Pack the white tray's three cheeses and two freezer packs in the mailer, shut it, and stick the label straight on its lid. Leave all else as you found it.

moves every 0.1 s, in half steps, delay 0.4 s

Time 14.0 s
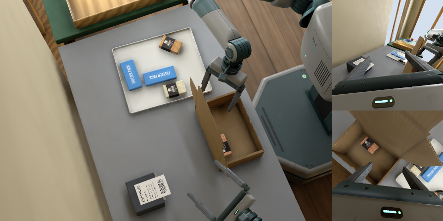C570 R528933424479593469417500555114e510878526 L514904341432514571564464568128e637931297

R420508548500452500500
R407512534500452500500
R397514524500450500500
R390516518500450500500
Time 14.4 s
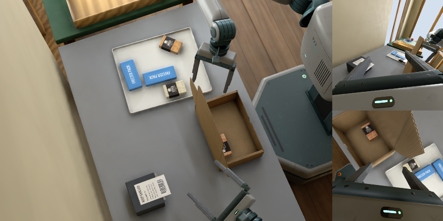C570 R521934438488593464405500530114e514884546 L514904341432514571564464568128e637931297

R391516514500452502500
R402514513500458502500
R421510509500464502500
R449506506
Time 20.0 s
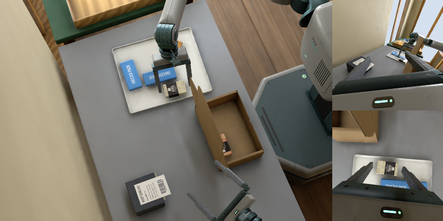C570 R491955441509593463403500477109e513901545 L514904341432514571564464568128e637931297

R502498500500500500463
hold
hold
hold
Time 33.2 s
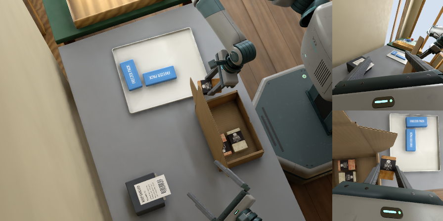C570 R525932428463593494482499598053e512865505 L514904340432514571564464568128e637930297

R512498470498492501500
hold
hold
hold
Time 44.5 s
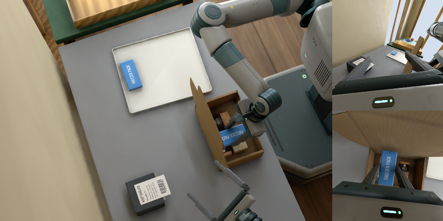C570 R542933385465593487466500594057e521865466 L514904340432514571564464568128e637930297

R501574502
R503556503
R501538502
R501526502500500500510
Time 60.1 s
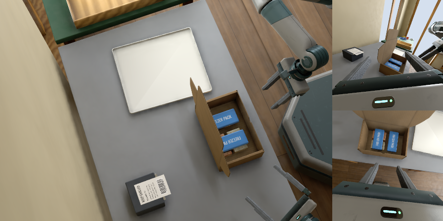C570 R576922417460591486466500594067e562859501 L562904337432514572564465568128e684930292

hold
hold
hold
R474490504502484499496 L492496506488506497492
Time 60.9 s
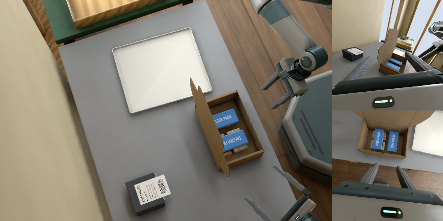C570 R575922417460591485464499593063e562859502 L561905337432515572564465568121e684930292

R387456516514426493494 L466496514448528485488
R387458516514426495500 L466496512446528485500
R385456515514424495495 L467494510446528485488
R384458519514424495500 L465492510446528485500
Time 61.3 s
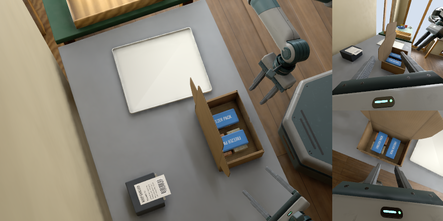C570 R558916419471594479432495573046e560864514 L555904339446539574573478565084e669921294

R386458521512424495500 L465492508446528485488
R387458524512424495500 L465492508444528484500
R389460526514426495500 L466492506444528486488
R391460527513428497500 L466490506446528487500
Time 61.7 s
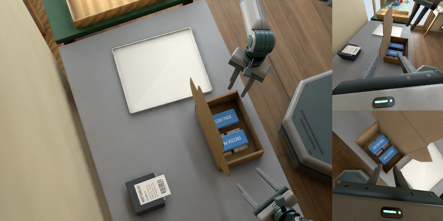C570 R541910421483596478410494543041e560868518 L550904340460561568580488558071e650906300

R394462528513430497500 L468490505449526488493
R405466526511436497500 L470490503453524489500e430406584
R420472526511444498500 L477490503459520490500e449412574
R446480518508462500500 L485492501471514493500e466434555
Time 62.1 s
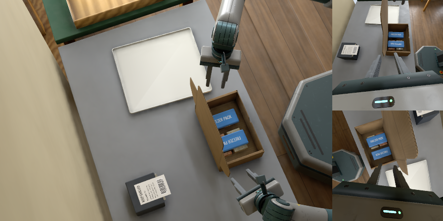C570 R523904425496598480400497502041e559868510 L544903341476582552588497547047e635890311

hold
R493492504503492503500
hold
hold
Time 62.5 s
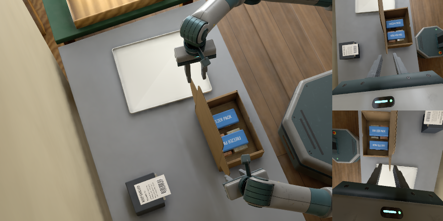C570 R508899429505599485405500469041e560864496 L539902341487594533594500535040e626876322

hold
hold
hold
L504496501
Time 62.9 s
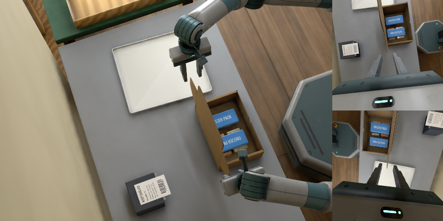C570 R507898429504599487406500467041e561863493 L539902341488594532594501534040e625874324

R504500501 L505496503
hold
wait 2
R504516499500500500492 L500524510500500500494
R505536497500500500485 L495552519500500500488
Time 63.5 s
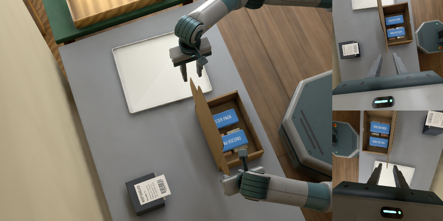C570 R507899429504599487406500467041e561863493 L539901341488594532594501535040e625874323

R505556495 L491578527
R504562493 L490588531
R504556493 L490582531
R505546495 L495570528
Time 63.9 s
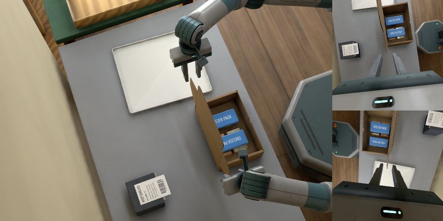C570 R507901428504599487406500467026e560865494 L539904342487594532594501535028e625876322

R505526497 L498546518
L500524510500500500497
L501506504500500500497
R504500501500500500474 L501500502500500500475
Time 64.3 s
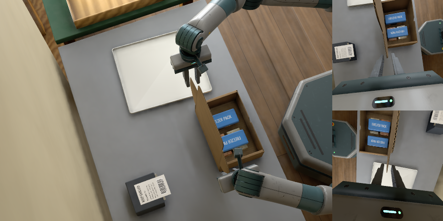C570 R508911427504599487406500467026e558870497 L537919348488594532594501534028e625885320

hold
hold
hold
hold
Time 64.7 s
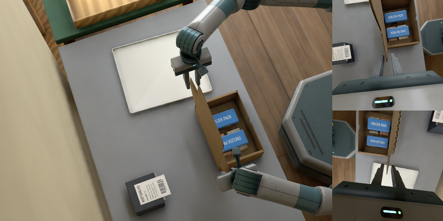C570 R508912427504599487406500467006e558871497 L537921348488594531594501534002e625887320

hold
R505498503500512500505 L509498504500488500505
R509498504500524500500 L515498506502476500500
R516498504500536500500 L520498509500464500500
R519498505500544500500 L524498512502456500500
R522498503500550500500 L523498516502452500500
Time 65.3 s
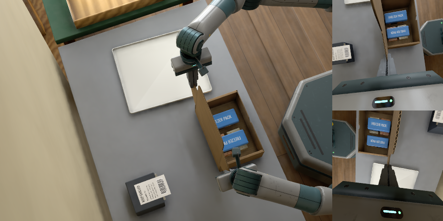C570 R508912427504599487406500467002e558871498 L537921348488594531594501535002e625887320

R522498503500552500500 L524498518502450500500
R520498501500552500500 L522498520502450500500
R521498499500552500500 L521498522502450500500
R521498499500552498500e503494511 L519498523502450500500
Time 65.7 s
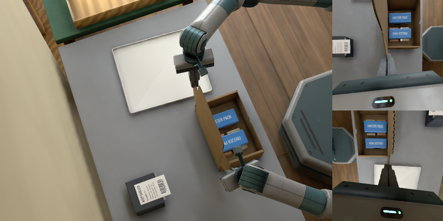C570 R510912427501599486401499489002e558871502 L540921350480594528583501556002e631889314

R521498497500552498500e503490505 L519498523500450498500
R520498495500552498500 L517498525500450498500
R520498495500552500500 L516498527500450498500
R520498493500552500500 L514498528500450500500
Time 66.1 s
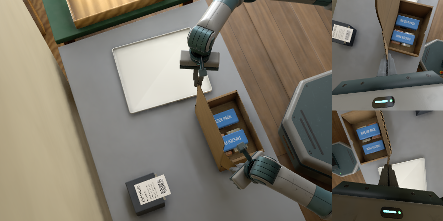C570 R513912427497599486401499514002e558871506 L543921352473594522566501575002e636889310

R520498493498552500500 L512498528500450500500
R521500491498552501500 L511498530500450502500
R521500491497552503500 L511500530499450504500
R523502491497552505500 L511502531499450506500
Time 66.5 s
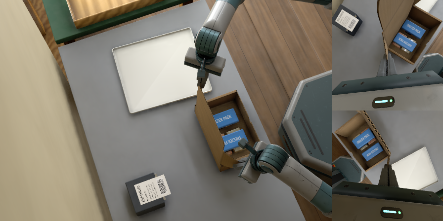C570 R516912426493599488411499546002e558869508 L545921356468594513538501592002e637888309

R523502491494550507500 L509502531500450508500
R525504492494550509500 L509504531500452510500
R525504492491550510500 L507506531499452512500
R525506492491550512500 L506506532499452514500
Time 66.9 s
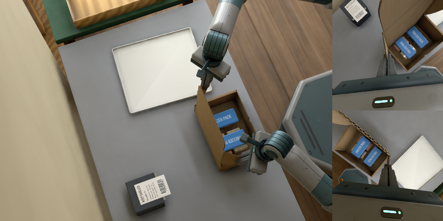C570 R519912425489599489425499567002e559868508 L547922360464593504514501599002e635886310

R525506492488548514500 L507508531500454516500
R526510494487542518500 L507512529499460522500
R531514499484532523500 L510516525495468528500
R536520505484520533500 L516524520491480535500
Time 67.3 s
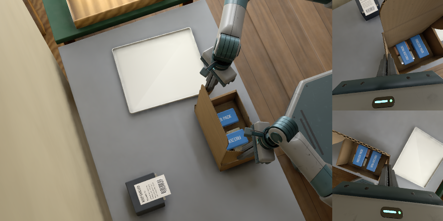C570 R523913423479597490450498587002e559867510 L548923365458590491482502598003e633886313

R538528511482510539500 L519530515488490540500
R540532514485500544500 L522534510483500543500
R539534516487494544500e502518544 L523536506481506543500
R534532514491492537500 L520534503483508537500
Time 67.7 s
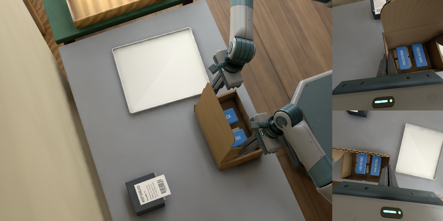C570 R528916422464593488469501595002e560866514 L549925369448583479462500592003e631888315

R528528511492494531523 L516530502487508530500
R519518507495496519500 L512520503492506517500
hold
L504506501500502500500
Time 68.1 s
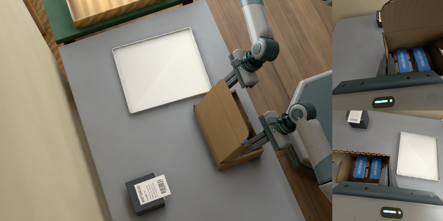C570 R533921425442579479467501595002e560869523 L552930370429564472463499593003e634895311

hold
hold
hold
hold
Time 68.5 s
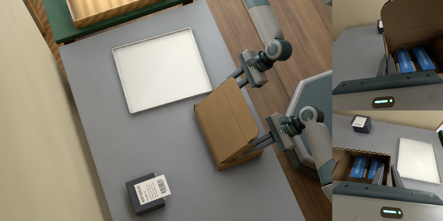C570 R535924425435573476466500594025e560871524 L553933370423557471465500594003e635899310

hold
R500498500
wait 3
R521476507
R540454514502498499500
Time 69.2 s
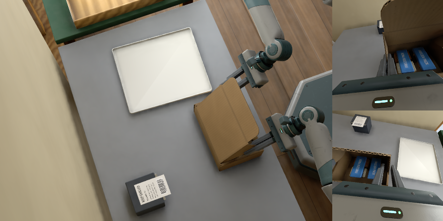C570 R535924425436573477466500594025e560871524 L553933370423556471465500594003e635899310

R548440516507486498500
R542442514516472496505
R528446511520462493500e519464533
R518446511523456491503e520466536
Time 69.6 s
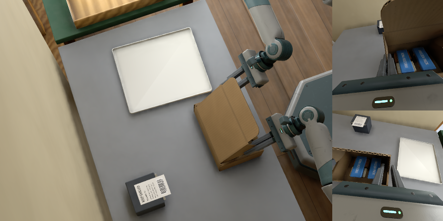C570 R538920427436573476465500594025e560869524 L553933370423556471465500594003e635899310

R514442510523454491500
R514442512525454492503
R512440511525454492500
R512440511525456492504
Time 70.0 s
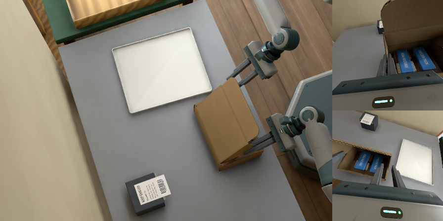C570 R543911428444578473447491584033e563863529 L553933370423556471465500594003e635899310

R512442511525456492500
R512444509525456492503
R510448502525454492500
R507452498525454492504
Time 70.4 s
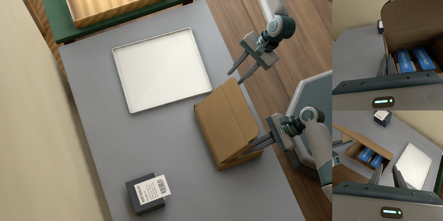C570 R544903430454584471429485568040e566858533 L553933370423556471465500594003e635899310

R501458486523454491500
R497460477525456492504
R493466461525456492500
R488472448524456494503
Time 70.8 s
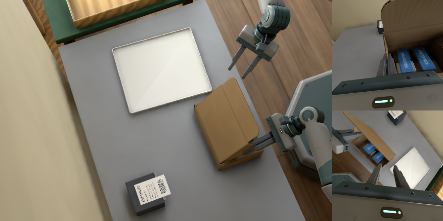C570 R546893431467590473412480542047e567855531 L553933370423556471465500594003e635899310

R483480436522454493500
R480486431522454493504
R478488429524456494500
R480488429524456494503
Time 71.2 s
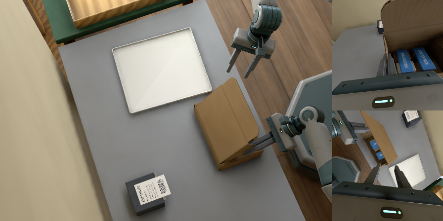C570 R544889426476595478404481520054e566852521 L553933370423556471465500594003e635899310

R480488429524456494500e518480368
R479492433522456493500e527474371
R481518444520462495500e524488395
R488546458515472497500
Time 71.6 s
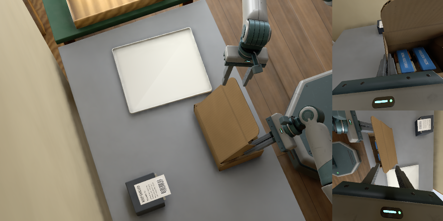C570 R541886414486598486402485492061e566850502 L553933370423556471465500594003e635899310

R507566481509484496500
R525570500506492491503
R534570512506498485500
R535572515507500481500
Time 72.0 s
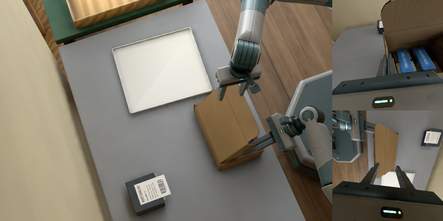C570 R538889404492600496405491469061e569848484 L553933370423556471465500594003e635899310

R530576511507500479500
R522578510507500479500
R505578503508500477500
R488574497508500477500
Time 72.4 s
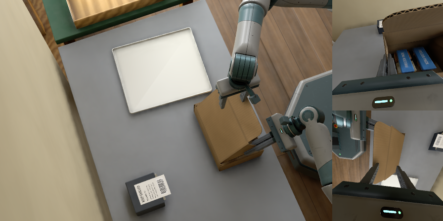C570 R543901405501600500406501465065e567853484 L554933370423556471465501594003e635899310

R475564492507500479500e497546446
R467552490506502483497e507528440
R473532491e508512452
hold
